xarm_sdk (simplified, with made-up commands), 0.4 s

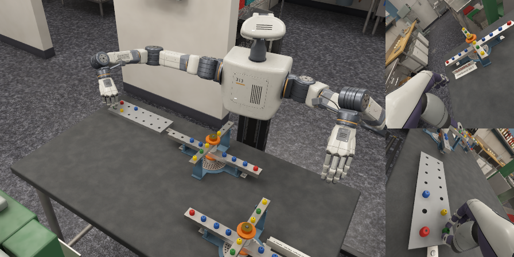R 351 -590 31, 2 1 -100, 63 78 2, 3, tips 15 33 124, 16 58 125, 6 44 72, -10 40 63, -21 39 57. L 557 383 212, 0 0 -100, -100 0 0, 96, tips 15 12 123, 21 -106 124, 4 -106 125, -13 -107 122, -28 -104 102. Base. Camera 1465 308 971, -73 -32 -61, -41 91 2
right.set_servo_cartesian([351.2, -589.8, 31.4, 178.8, 0.2, 141.0])
right.set_gripper_position(27)
right.move_thumb(15.1, 32.8, 124.1)
right.move_index(15.9, 57.8, 125.1)
right.move_middle(6.2, 43.9, 71.5)
right.move_ring(-9.8, 40.5, 62.7)
right.move_little(-20.9, 38.9, 56.6)
left.set_servo_cartesian([557.3, 383.1, 212.0, 180.0, 0.0, -90.0])
left.set_gripper_position(850)
left.move_thumb(15.1, 12.0, 123.1)
left.move_index(21.1, -105.7, 124.2)
left.move_middle(4.0, -106.2, 125.3)
left.move_ring(-12.5, -106.9, 121.5)
left.move_little(-28.1, -104.4, 102.2)
base.move(0.0, 0.0, 0.0)

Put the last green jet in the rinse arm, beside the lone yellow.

right.set_servo_cartesian([350.9, -582.1, 59.6, 178.7, 0.1, 141.4])
right.set_gripper_position(0)
right.move_thumb(16.1, 40.9, 122.1)
right.move_index(16.9, 50.8, 123.1)
right.move_middle(6.3, 44.1, 66.6)
right.move_ring(-9.8, 41.5, 57.8)
right.move_little(-20.6, 39.7, 52.7)
left.set_servo_cartesian([557.3, 383.0, 212.1, 180.0, 0.0, -90.0])
